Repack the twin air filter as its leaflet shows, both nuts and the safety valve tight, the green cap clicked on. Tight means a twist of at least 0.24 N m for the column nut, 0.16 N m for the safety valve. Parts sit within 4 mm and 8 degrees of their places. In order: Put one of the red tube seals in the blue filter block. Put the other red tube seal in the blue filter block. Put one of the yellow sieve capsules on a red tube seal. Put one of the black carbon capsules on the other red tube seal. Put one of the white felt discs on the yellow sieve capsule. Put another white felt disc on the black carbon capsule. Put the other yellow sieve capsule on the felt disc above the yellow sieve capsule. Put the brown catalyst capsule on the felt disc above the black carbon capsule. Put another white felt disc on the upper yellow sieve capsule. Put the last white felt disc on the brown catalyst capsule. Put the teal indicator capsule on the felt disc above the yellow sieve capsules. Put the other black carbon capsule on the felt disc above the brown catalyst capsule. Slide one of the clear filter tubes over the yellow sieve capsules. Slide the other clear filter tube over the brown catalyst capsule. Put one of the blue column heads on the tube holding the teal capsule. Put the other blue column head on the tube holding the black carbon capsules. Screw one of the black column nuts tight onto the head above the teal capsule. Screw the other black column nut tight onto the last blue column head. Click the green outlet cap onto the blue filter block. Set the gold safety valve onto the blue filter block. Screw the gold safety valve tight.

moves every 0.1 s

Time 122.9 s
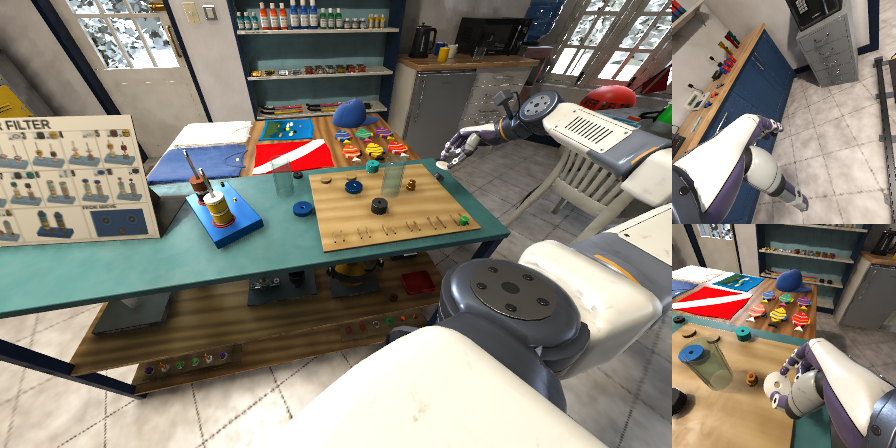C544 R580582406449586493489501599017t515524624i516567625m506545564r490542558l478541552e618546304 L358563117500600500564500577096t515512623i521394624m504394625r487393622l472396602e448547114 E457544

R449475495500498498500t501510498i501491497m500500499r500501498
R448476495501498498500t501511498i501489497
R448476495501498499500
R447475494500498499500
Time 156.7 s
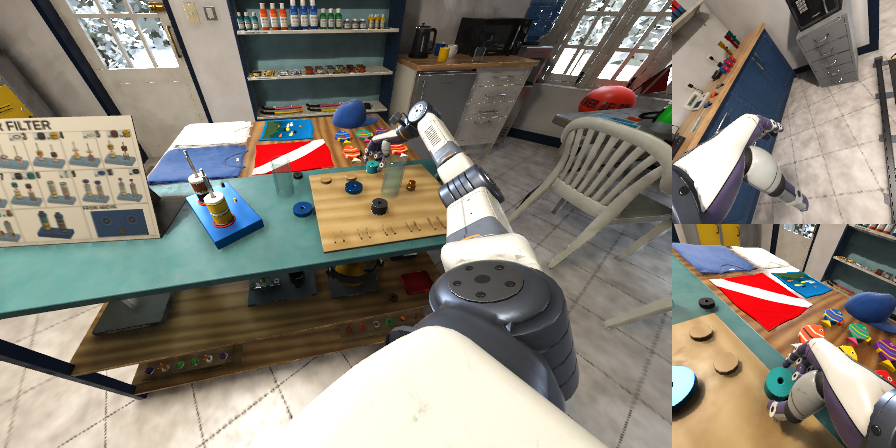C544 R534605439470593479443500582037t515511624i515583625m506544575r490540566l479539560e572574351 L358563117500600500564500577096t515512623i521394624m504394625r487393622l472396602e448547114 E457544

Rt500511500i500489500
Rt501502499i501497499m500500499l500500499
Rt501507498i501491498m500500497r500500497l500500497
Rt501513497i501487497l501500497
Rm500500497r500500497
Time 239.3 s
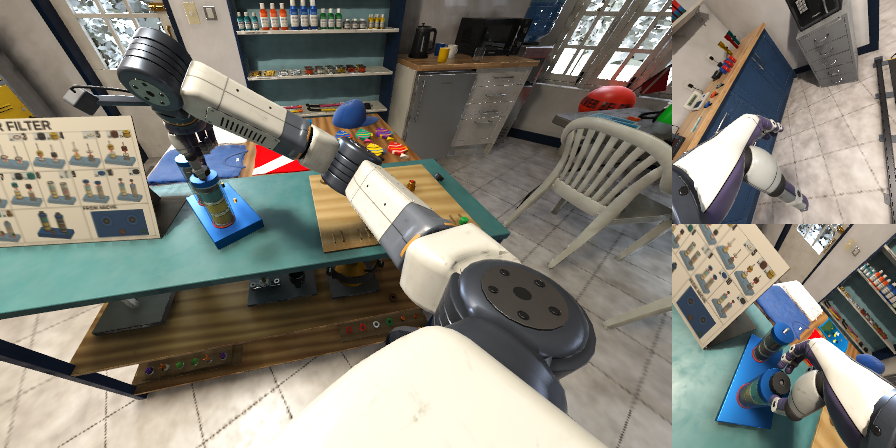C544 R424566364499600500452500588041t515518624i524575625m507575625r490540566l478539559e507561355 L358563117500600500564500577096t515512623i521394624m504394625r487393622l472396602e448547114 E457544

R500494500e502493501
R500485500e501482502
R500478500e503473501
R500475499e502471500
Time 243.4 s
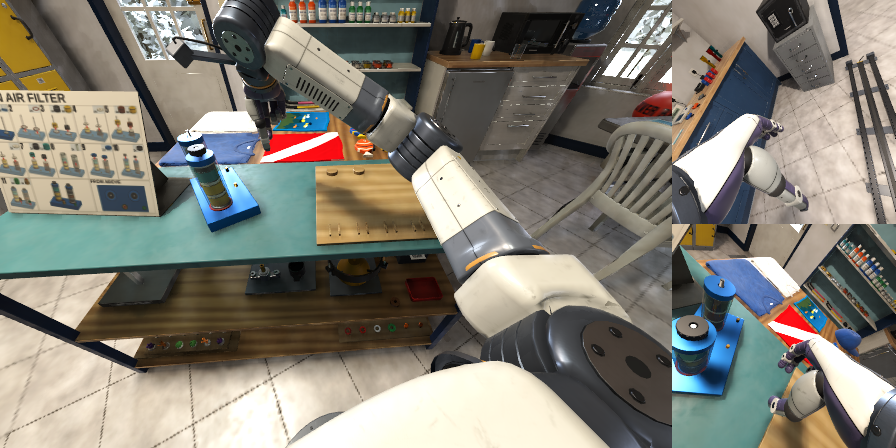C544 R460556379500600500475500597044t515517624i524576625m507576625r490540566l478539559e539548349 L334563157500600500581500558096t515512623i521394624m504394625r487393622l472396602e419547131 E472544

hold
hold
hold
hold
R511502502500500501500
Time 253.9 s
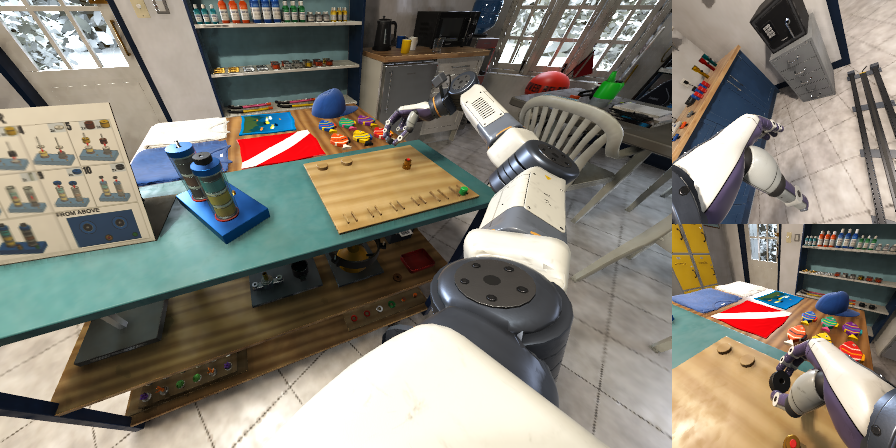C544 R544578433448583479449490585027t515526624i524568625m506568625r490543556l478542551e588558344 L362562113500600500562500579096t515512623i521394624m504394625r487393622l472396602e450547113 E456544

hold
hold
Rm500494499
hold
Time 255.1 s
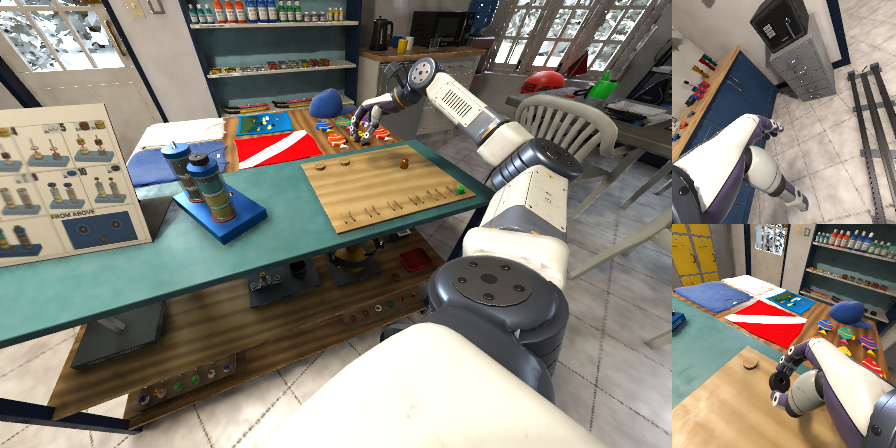C544 R515572422459589482447492585027t515526624i524568625m506568625r490543556l478542551e589557343 L362562113500600500561500579096t515512623i521394624m504394625r487393622l472396602e451547112 E455544

R449487479502500494500
R449487479502500494500
R448487479502499494500
R448487479502499494500e470503518
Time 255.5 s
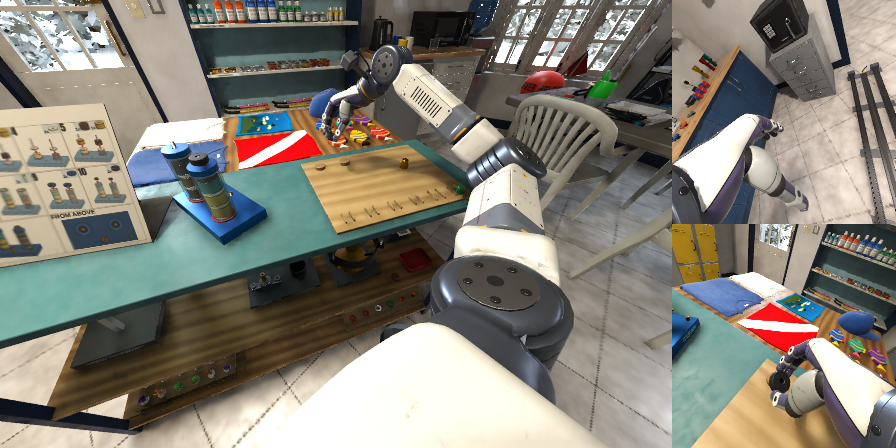C544 R494566413467593485446494584027t515526624i524568625m506568625r490543556l478542551e581559349 L362562113500600500561500579096t515512623i521394624m504394625r487393622l472396602e451547112 E455544

R448487479502500494500e467498518
R448487479503500494500e462498518
R448487479503500494500e457497518
R449488479502500494500
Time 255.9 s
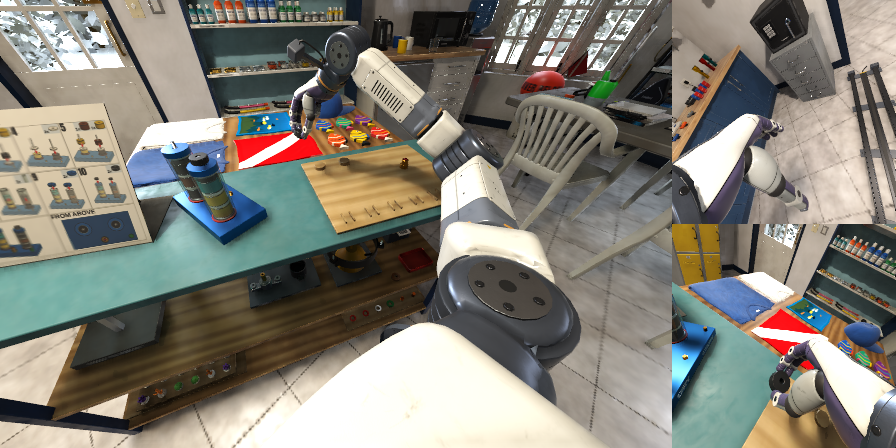C544 R474561405475596489446496584027t515526624i524568625m506568625r490543556l478542551e565559357 L362562113501600500561500579096t515512623i521394624m504394625r487393622l472396602e451547112 E455544

R448487479502500493500
R448487478502499493500
R448487478502500494500
R448487479503500494500
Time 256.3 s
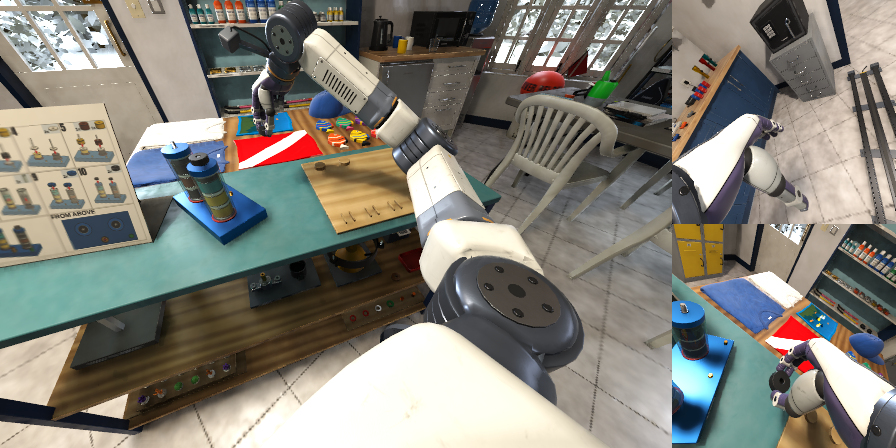C544 R453556396484598491446499584027t515526624i524568625m506568625r490543556l478542551e544555361 L362562113501600500561500579096t515512623i521394624m504394625r487393622l472396602e451547112 E455544

R448487479503500494500
R448488479502500494500e448480496
R448489478502500495500
R448489478502500495500
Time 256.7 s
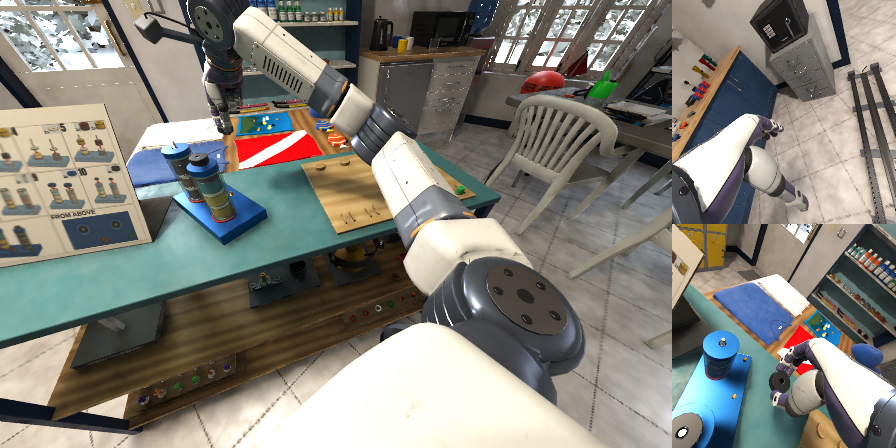C544 R432551387492600494446501584027t515526624i524568625m506568625r490543556l478542551e522547360 L362562113500600500561500579096t515512623i521394624m504394625r487393622l472396602e451547112 E455544

R448491478502500495500
R448494479502500495500
R452498480502500496500
R462500484
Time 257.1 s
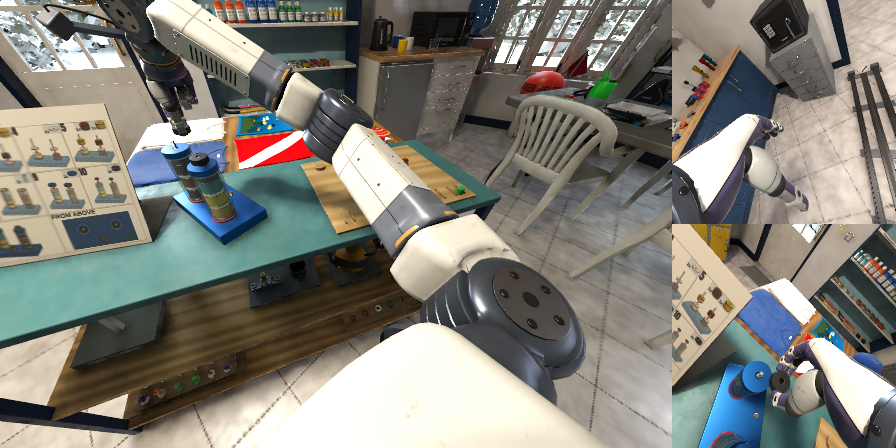C544 R412549379499600496446503584027t515526624i524568625m506568625r490543556l478542551e501541352 L362562113501600500561500579096t515512623i521394624m504394625r487393622l472396602e451547112 E455544

R475502490
R489501496
hold
hold
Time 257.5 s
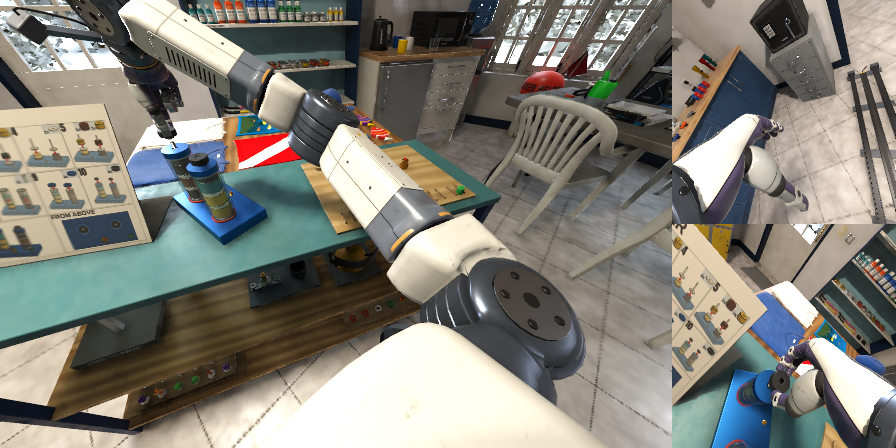C544 R407550377499600496446502584027t515526624i524568625m506568625r490543556l478542551e494540349 L362562113500600500561500579096t515512623i521394624m504394625r487393622l472396602e451547112 E455544

hold
R500505499501500500500
R499510499502500499500
R499513500
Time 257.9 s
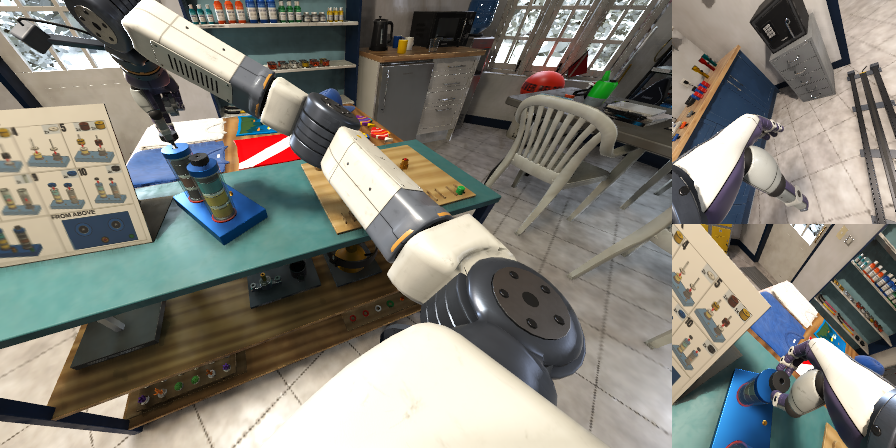C544 R407552377499600498446501584027t515526624i524568625m506568625r490543556l478542551e495541349 L362562113500600500561500579096t515512623i521394624m504394625r487393622l472396602e451547112 E455544

R500511500e505503503
R500507500
hold
hold
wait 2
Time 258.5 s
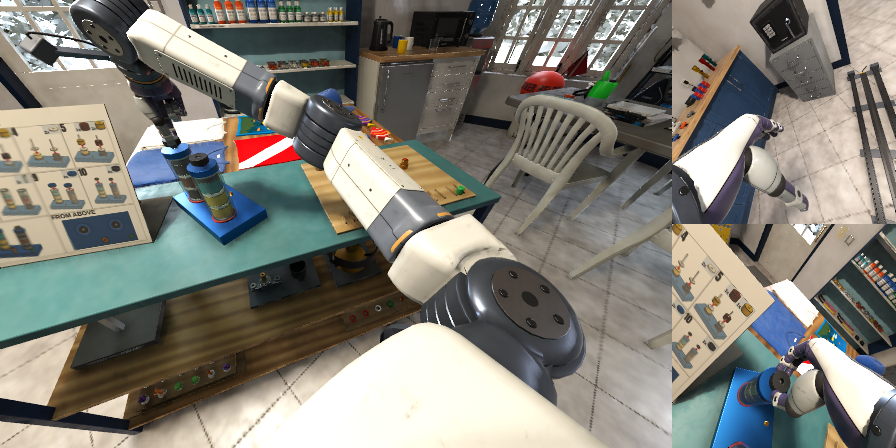C544 R407555377499600498446501584027t515526624i524568625m506568625r490543556l478542551e496542350 L362562113500600500561500579096t515512623i521394624m504394625r487393622l472396602e451547112 E455544

R497500505t501510498i499495499m500495499
R492501509501500499500t500504500i500498500m500498500
R481501505502500499500t500500499i500502500m500502500
R473502497t501501499i500506500m500506500
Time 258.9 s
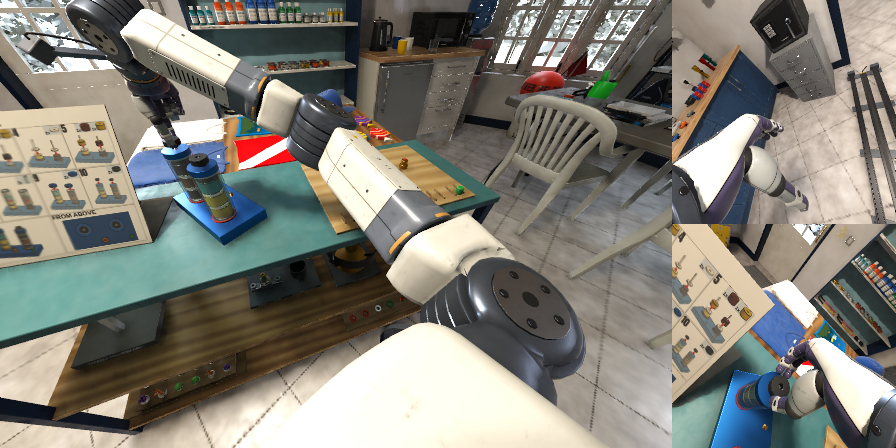C544 R404554379500600499446501584035t513516625i524566625m506566625r490543556l478542551e492541348 L362562113500600500561500579096t515512623i521394624m504394625r487393622l472396602e451547113 E455544

R485502483t502504499i500508500m500508500
R508501474t501502499m500506500r500498504l501498503
R525499488t500499500r500499504l500499503
R530499510r500498507l500499504
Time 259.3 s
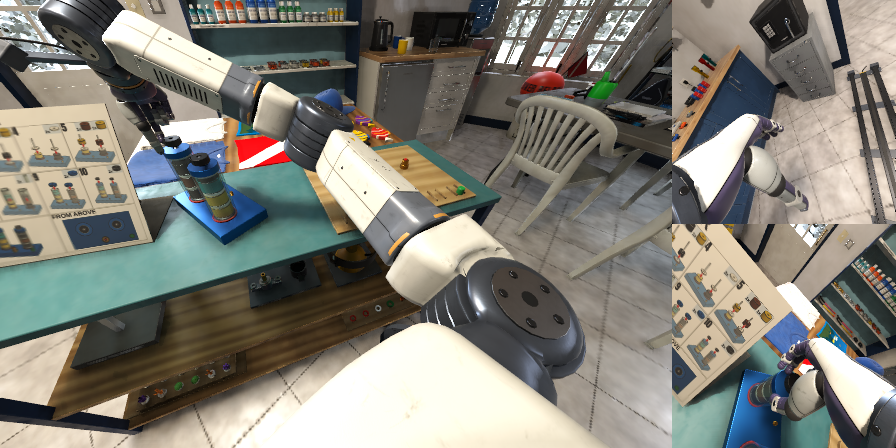C544 R404555372500600501445499584040t515520624i524574625m507577626r490542559l478541553e493542349 L362562113501600500561500579096t515512623i521394624m504394625r487393622l472396602e451547113 E455544

R532501519r500500504l500499502
R533501518m498492499r500500503l501498504
R517500523m499494499r500500502e514498506
R494500527i499492500m500499500r500500502e492492495
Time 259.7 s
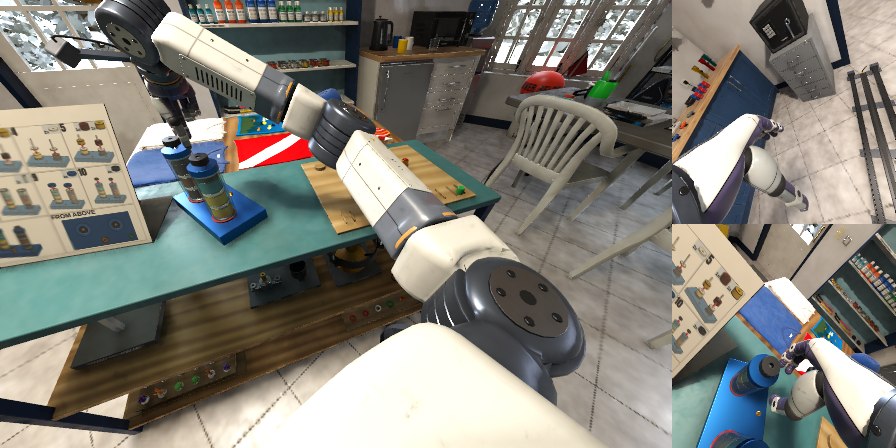C544 R414555380500600500446500584040t515519624i524576625m506574625r490541564l479539558e502544353 L362562113500600500561500579096t515512623i521394624m504394625r487393622l472396602e451547112 E455544

R476500511i500498500r500500502l500500502e478494487
R470502490e474496485
R467500482i500501500r500499501
R469498483t505502500
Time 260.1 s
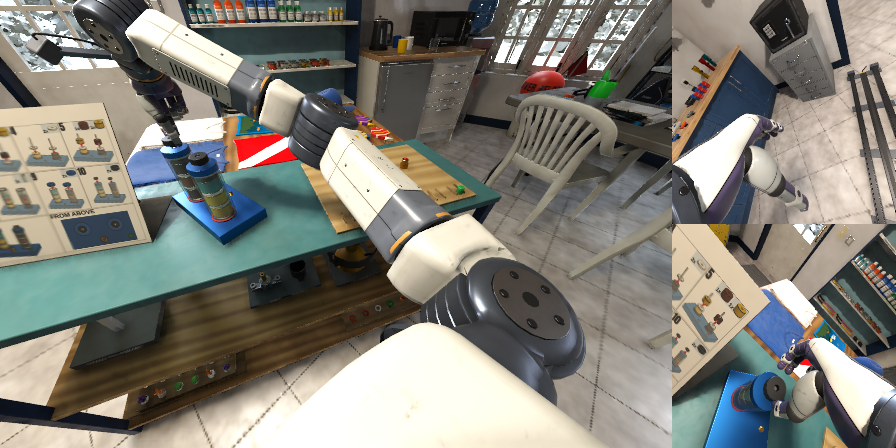C544 R404555380501600500446501584046t508512624i524574625m506574625r490541566l478539559e492541348 L362562113500600500561500579096t515512623i521394624m504394625r487393622l472396602e451547112 E455544

R484500477t509508500
R507501473t506509500
R525500489t501502500
R531499510
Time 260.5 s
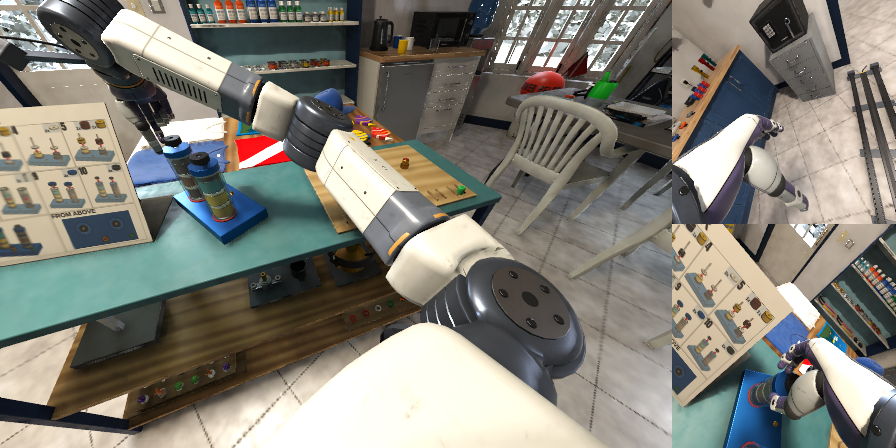C544 R403555371500600500446500584038t517521624i524574625m506574625r490540566l478539559e494542349 L362562113501600500561500579096t515512623i521394624m504394625r487393622l472396602e452547113 E455544

R533501519
R533501518t499499500m498492498e529504515
R516501523i498494500m499494499e514498506
R493500527i498492500m500499500e491495494
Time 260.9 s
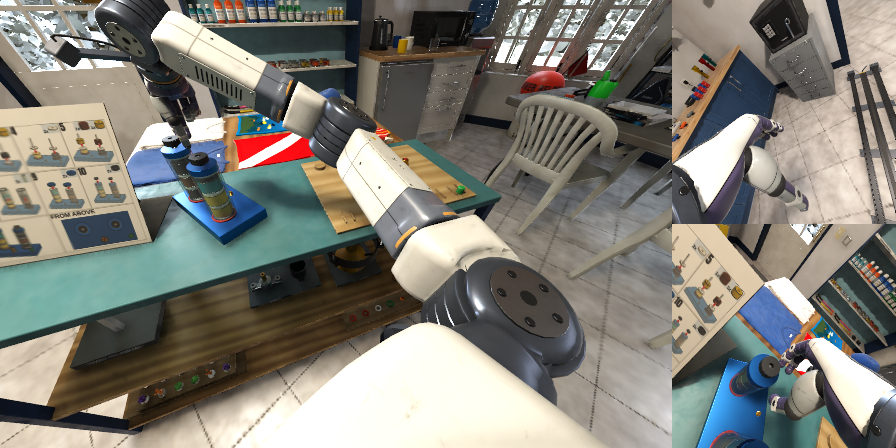C544 R414555378500600500446500584041t516520624i524577625m506574625r490540566l478539559e503543353 L362562113501600500561500579096t515512623i521394624m504394625r487393622l472396602e451547112 E455544

R476500511i500498500e477495487
R470501490m500501500e474495485
R468499482e472493482
R468499482i500501500e473492481
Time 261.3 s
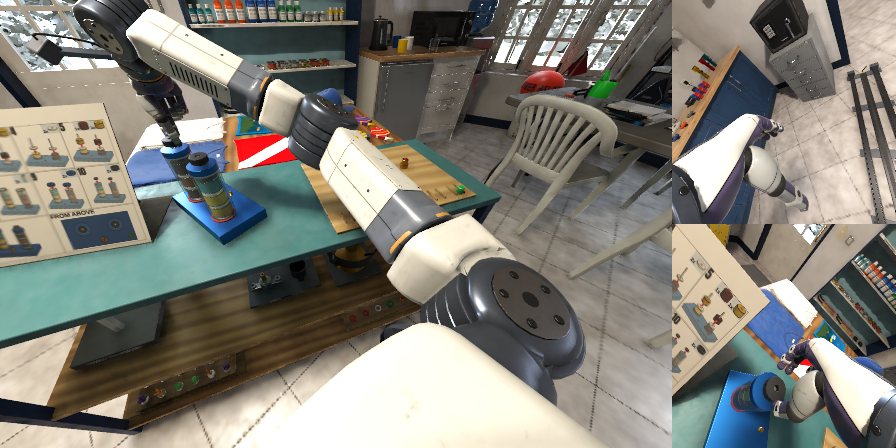C544 R404555380501600500446501584047t508512624i524574625m506574625r490540566l478539559e492541348 L362562113500600500561500579096t515512623i521394624m504394625r487393622l472396602e451547112 E455544

R484500477t508509500e490499493
R507501473t505509500e511506508
R525501489t501502500e523509516
R531499510t499499500e528506517
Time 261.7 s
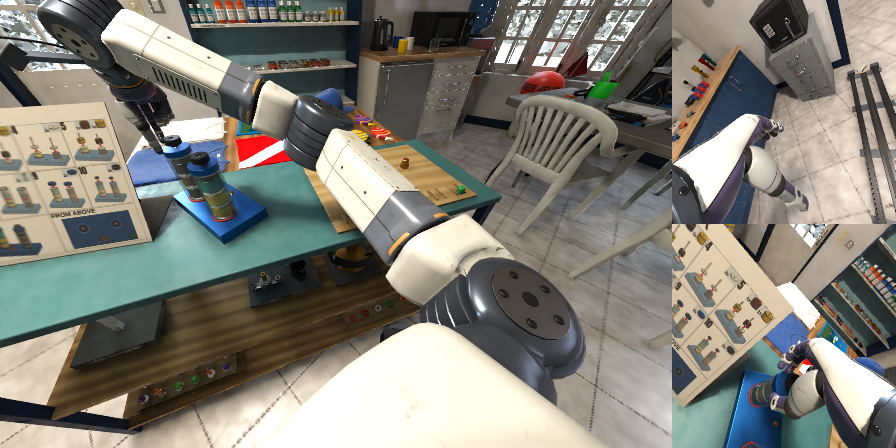C544 R404555372500600501445500584039t516521624i524574625m507576626r490540566l478539559e494541349 L362562113501600500561500579096t515512623i521394624m504394625r487393622l472396602e451547113 E455544

R533500519
R534501518m499492499
R516501523i499494499m500494499
R493500526i499492499m500499500
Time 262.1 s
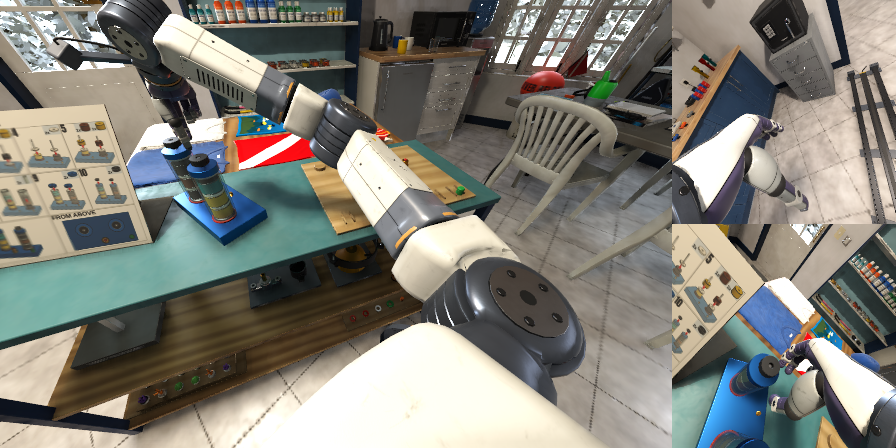C544 R414556380500600500446500584040t515519624i524575625m506573625r490540566l478539559e502544354 L362562113500600500561500579096t515512623i521394624m504394625r487393622l472396602e451547112 E455544

R476500511i500498500m500501500
R471501490
R468499483i500501500
R468499483
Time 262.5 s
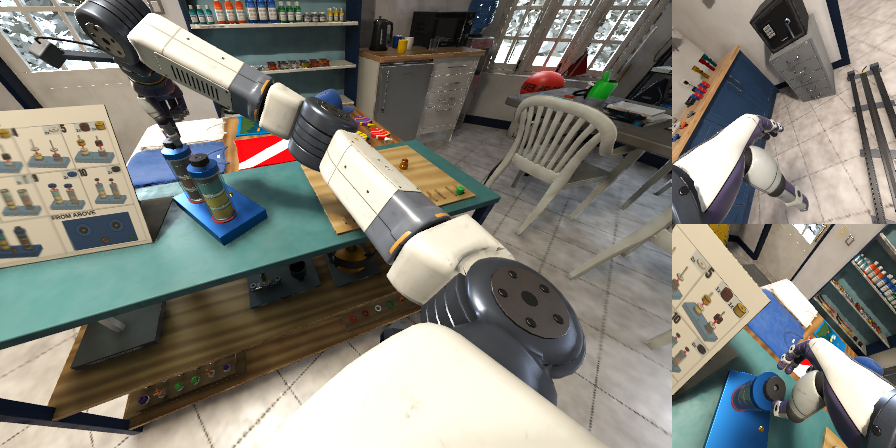C544 R404556380501600500446501584047t508512624i524574625m506574625r490540566l478539559e492542348 L362562113500600500561500579096t515512623i521394624m504394625r487393622l472396602e451547112 E455544

R483500476t508508500
R507501473t506510500e513504508
R525500489t501502500e525505516
R531499510
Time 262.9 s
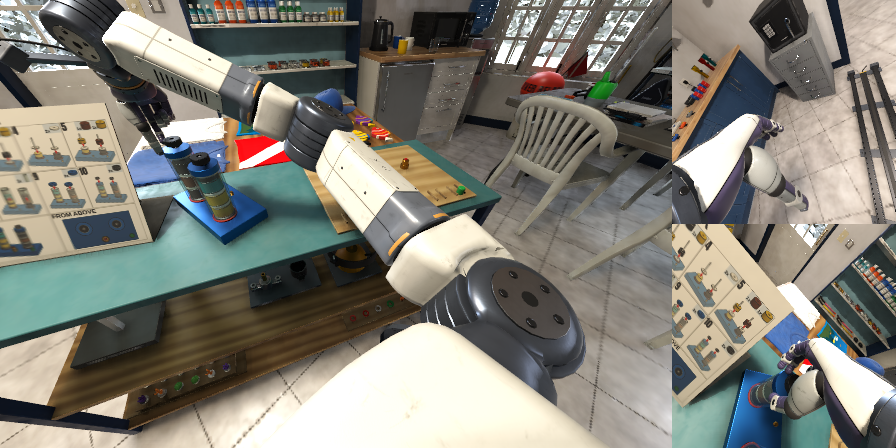C544 R403555371500600500446500584038t517521624i524574625m506574625r490540566l478539559e494542349 L362563113501600500561500579096t515512623i521394624m504394625r487393622l472396602e452547113 E455544

R533500519
R535501516t499499500m498492498
R526500508m499494499
R512500502i498491500m500499500
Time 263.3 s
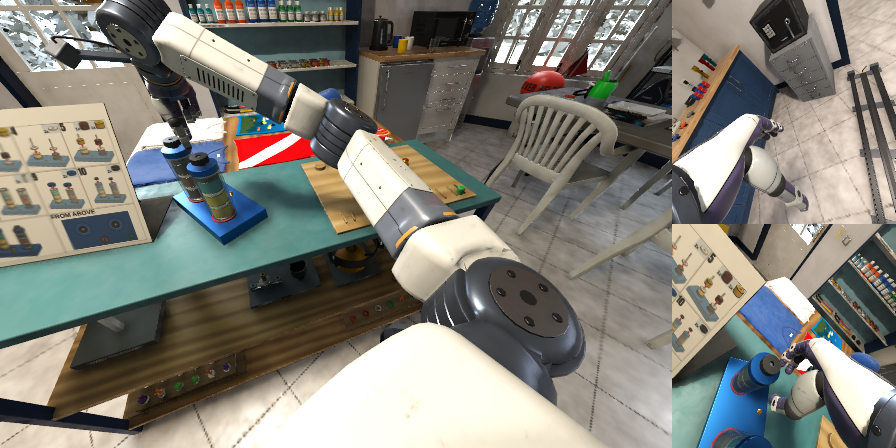C544 R416555377500600500446500584040t515520624i524576625m506574625r490540566l478539559e503544354 L362562113500600500561500579096t515512623i521394624m504394625r487393622l472396602e451547112 E455544

Ri499497500
Ri500499500
Ri500501500m500501500
hold
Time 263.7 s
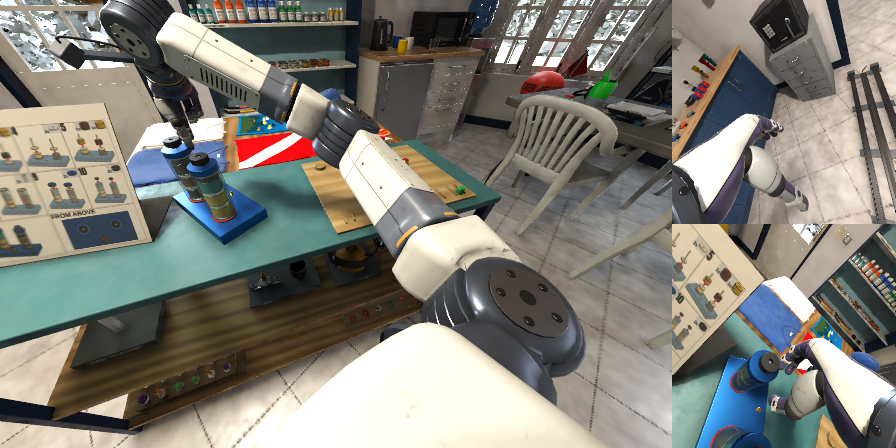C544 R416555377500600500446500584039t515519624i523573625m506574625r490540566l478539559e504544354 L362562113501600500561500579096t515512623i521394624m504394625r487393622l472396602e451547112 E455544

hold
R501500500
hold
hold
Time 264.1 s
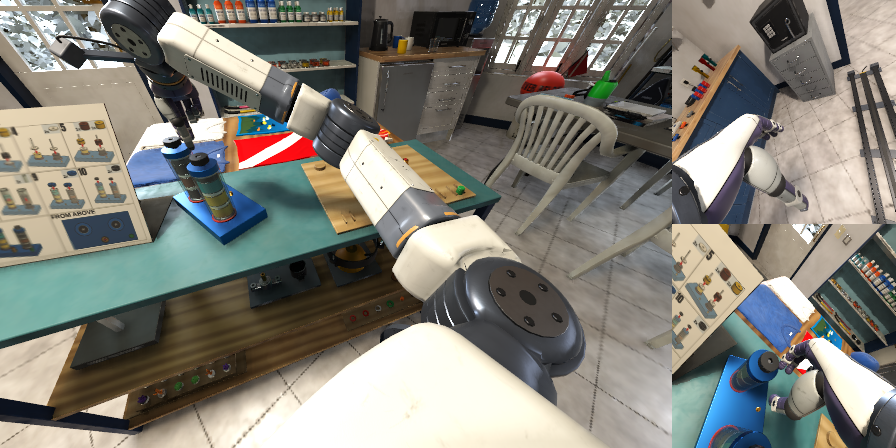C544 R417555377500600500446500584040t515519624i523574625m506575625r490540566l478539559e504544354 L362562113500600500561500579096t515512623i521394624m504394625r487393622l472396602e451547112 E455544

hold
hold
R490501515
R479501526
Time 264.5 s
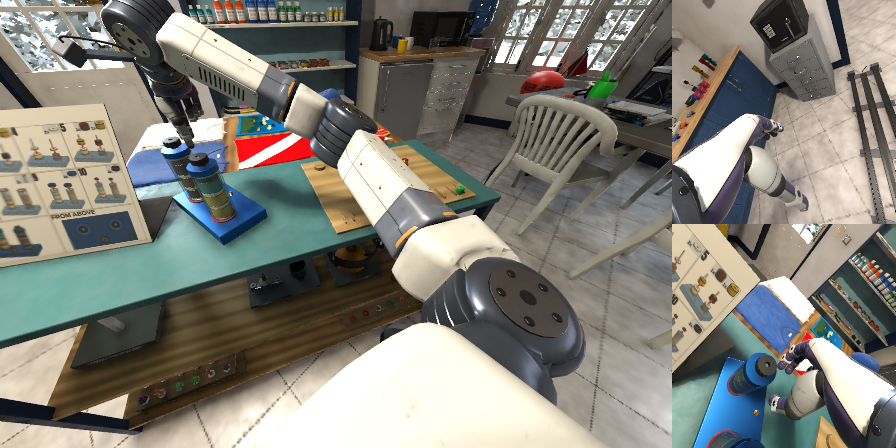C544 R414555381500600500446500584040t515519624i523574625m506575625r490540566l478539559e503544354 L362562113500600500561500579096t515512623i521394624m504394625r487393622l472396602e451547112 E455544

R472501513
R471501491
R468499482501499501500
R468499481
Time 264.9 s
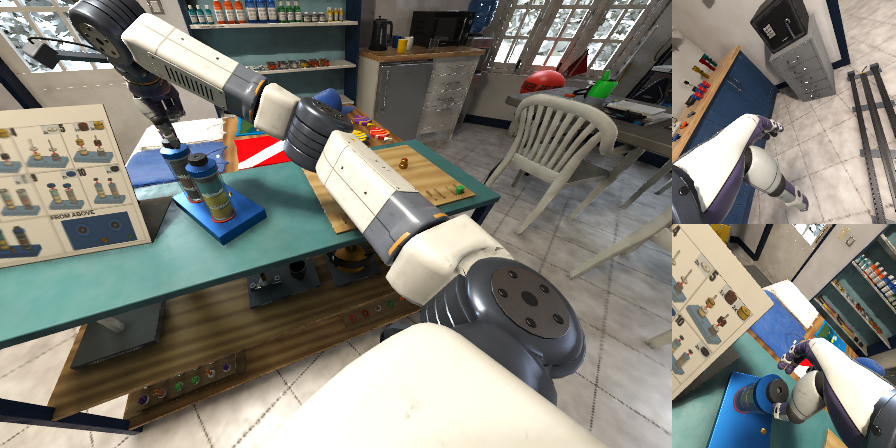C544 R404556380501600499445501584047t507511624i523574625m506575625r490540566l478539559e492542348 L362562113500600500561500579096t515512623i521394624m504394625r487393622l472396602e451547112 E455544

R483500476t509509500e492496494
R506501473t506510500
R525499489t501502500
R531499509
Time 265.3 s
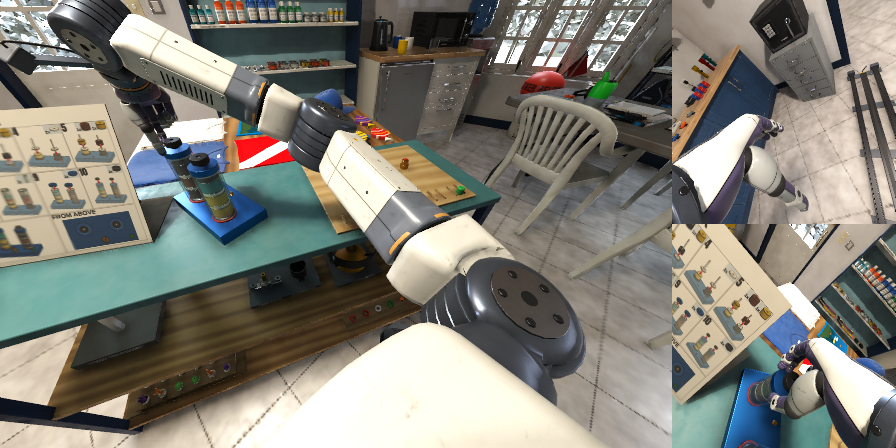C544 R405555372499600501445499583041t516521624i523574625m507579626r490540566l478539559e494542349 L362562113500600500561500579096t515512623i521394624m504394625r487393622l472396602e451547113 E455544

R532500518
R532501518t499499500m499493499
R517501523m499494499
R494500527i499492499m500498500
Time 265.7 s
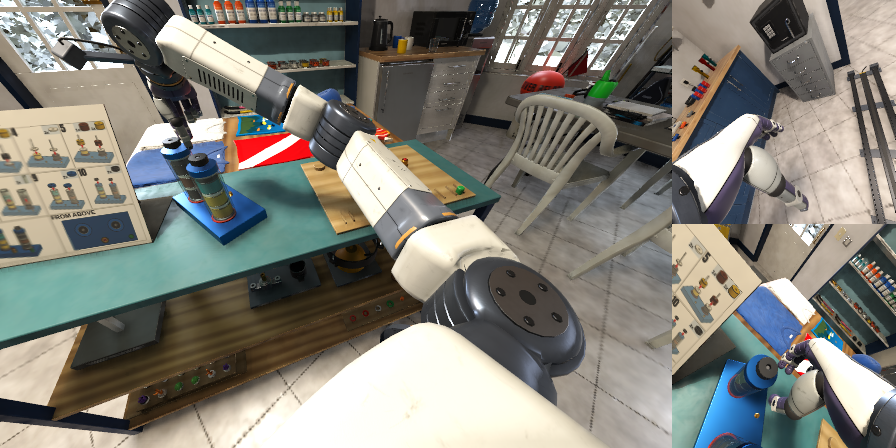C544 R413556381499600500445500584039t515519624i523575625m506573625r490540566l478539559e502545354 L362562113500600500561500579096t515512623i521394624m504394625r487393622l472396602e451547112 E455544

R476500512i500498500m500501500
R470501490m500501500
R468500482i500501500
R468499482
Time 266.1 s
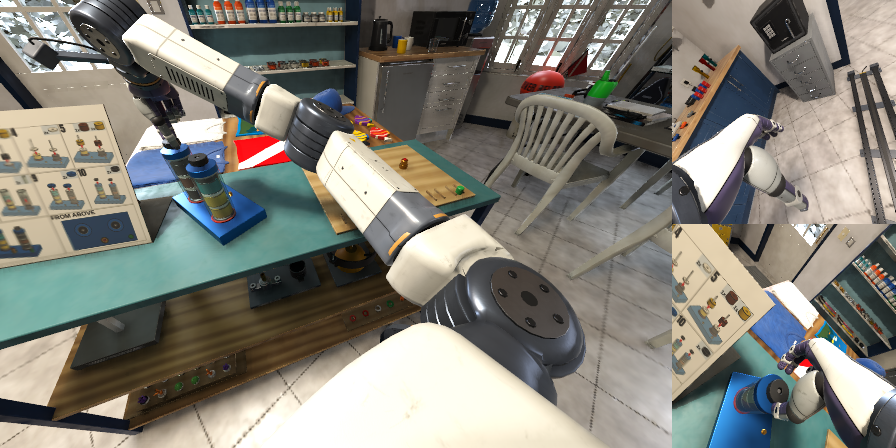C544 R402556379500600499445500583048t509510624i523574625m506574625r490540566l478539559e492542348 L362562113500600500561500579096t515512623i521394624m504394625r487393622l472396602e450547113 E455544

R484500477t509509500e490497493
R507501473t506510499e511502508
R525500488t501502500e524505516
R530499509
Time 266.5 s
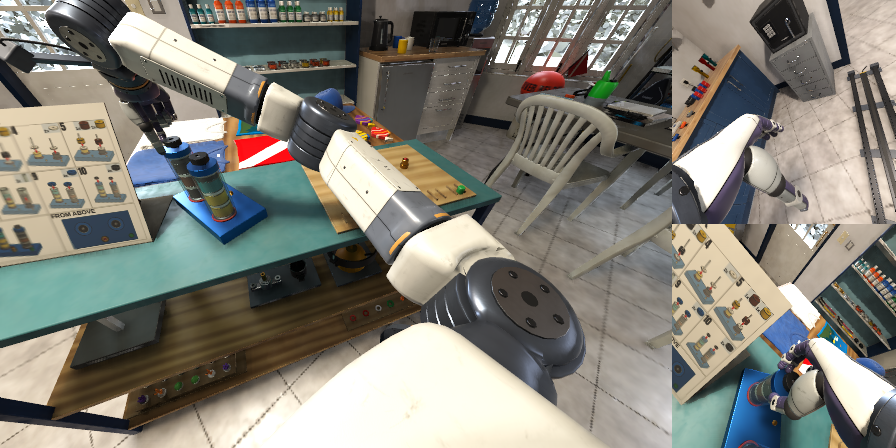C544 R405555372499600501445499583041t517520624i523574625m507579626r490540566l478539559e494542349 L362562113500600500561500579096t515512623i521394624m504394625r487393622l472396602e451547113 E455544

R533500519t498498500m500499500
R533501519t499499500m499493499
R517501523m500494499
R493500526i499493500m500499500
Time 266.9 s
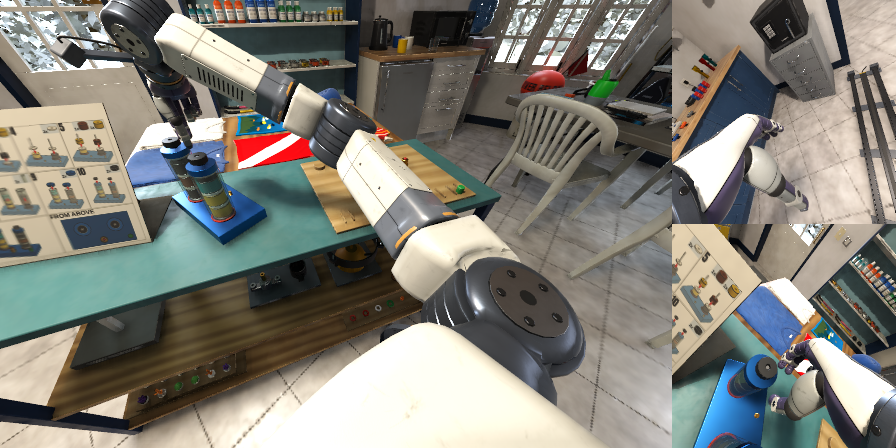C544 R413555381499600500445500584040t515519624i523575625m506573625r490540566l478539559e502544354 L362561113500600500561500579096t515512623i521394624m504394625r487393622l472396602e450547112 E455544

R476501511i500498500
R470501490i501500500
R469499483i500501500
R468498482t505503500i500501500
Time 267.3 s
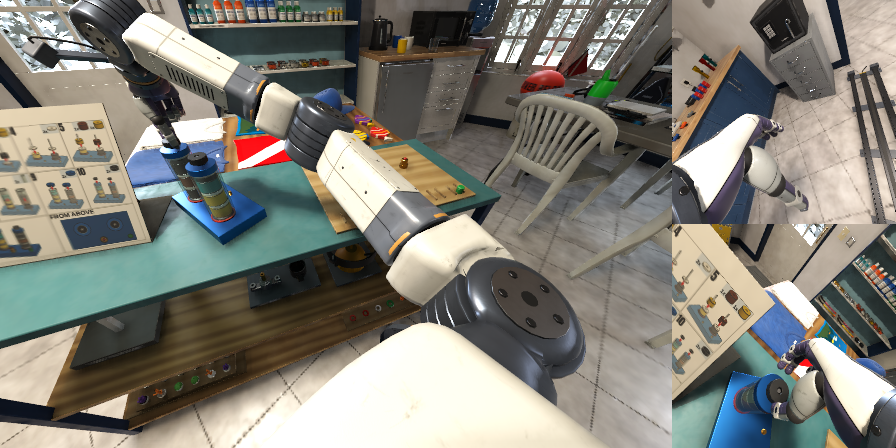C544 R402555379500600500445500583049t509510624i524574625m506574625r490540566l478539559e492542348 L362561113500600500561500579096t515512623i521394624m504394625r487393622l472396602e450547112 E455544

R483500476t509509500e490496493
R506501473t506510500
R525500489t501502500
R531499510t499500500
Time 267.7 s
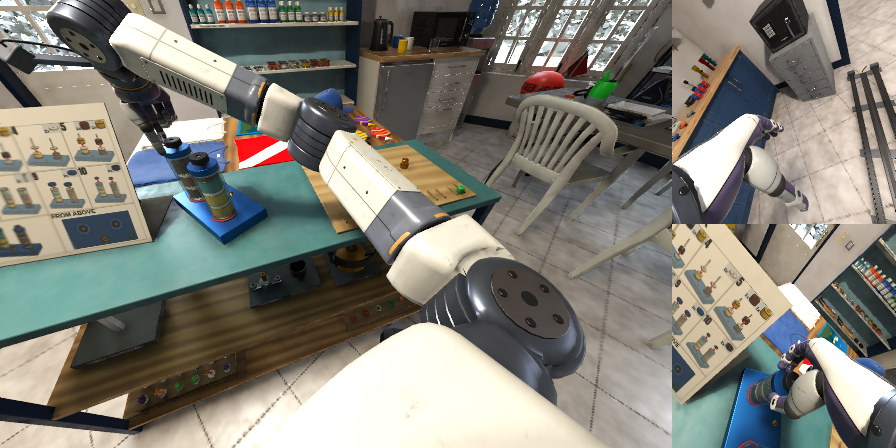C544 R404555372500600501445499583039t517521624i524574625m507575626r490540566l478539559e494542349 L362562113501600500561500579096t515512623i521394624m504394625r487393622l472396602e451547113 E455544

R533500518
R533501518t499499500m498493499
R516501523t499499500i499494500m499494499
R493500527i499492499m500499499
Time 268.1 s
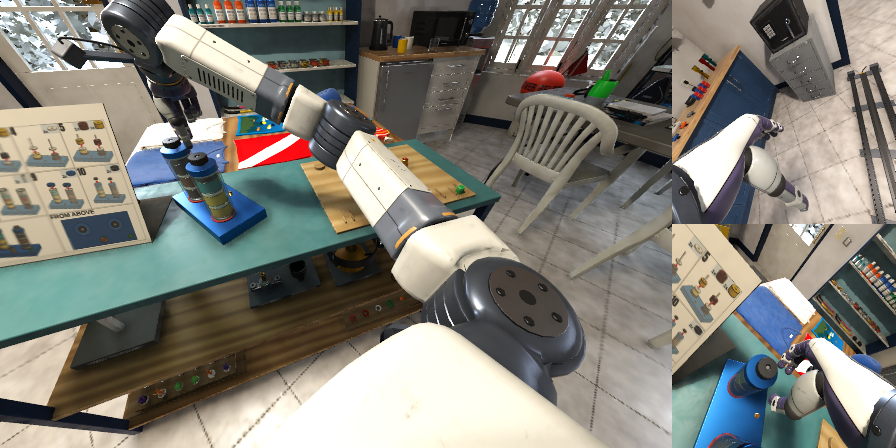C544 R414556380499600500445500584040t515520624i524576626m506574625r490540566l478539559e502544354 L362562113500600500561500579096t515512623i521394624m504394625r487393622l472396602e451547112 E455544

R476500511i500498500
R471501490m500501500
R469500482i500501500e475491484
R468499482
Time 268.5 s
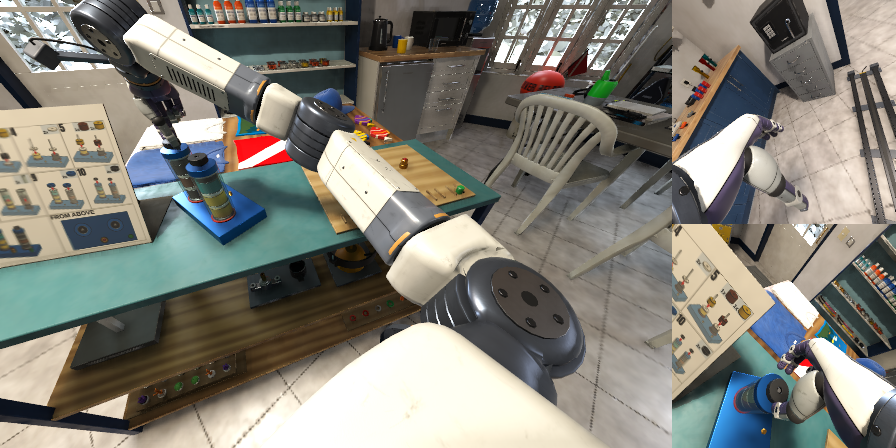C544 R402556379500600500445501583048t509511624i524574625m506574625r490540566l478539559e492542348 L362562113500600500561500579096t515512623i521394624m504394625r487393622l472396602e450547112 E455544

R483500477t509508500
R506502473t506510500
R525500489t501502500
R531498510
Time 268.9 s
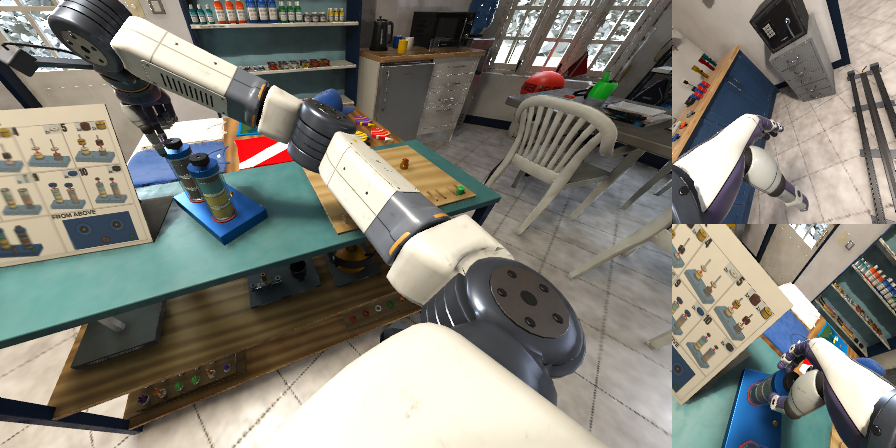C544 R404556372500600501445499583038t517521624i524574625m506575625r490540566l478539559e494543349 L362562113501600500561500579096t515512623i521394624m504394625r487393622l472396602e451547112 E455544

R533500518
R535501515t499499500m499493499
R526500509m500494499
R513499503i498490500m500499500
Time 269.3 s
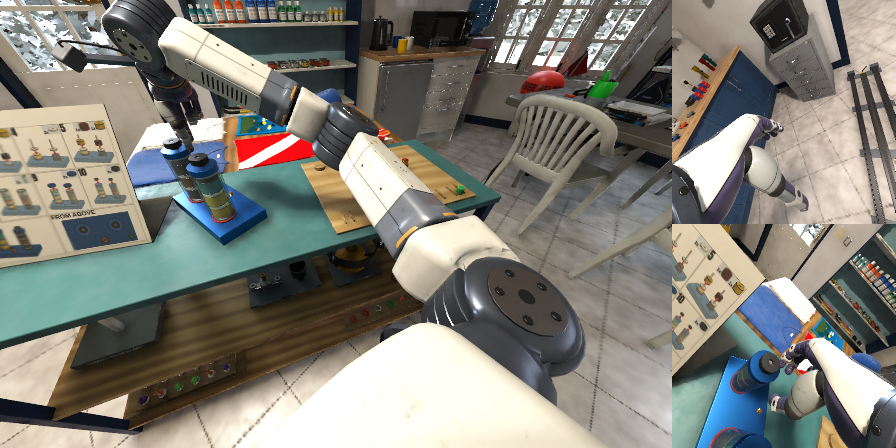C544 R416556377499600500445500584040t515519624i524575625m506573625r490540566l478539559e503546354 L362562113500600500561500579096t515512623i521394624m504394625r487393622l472396602e451547112 E455544

Ri499496500
Ri500499500
Ri500501500
Ri500502500
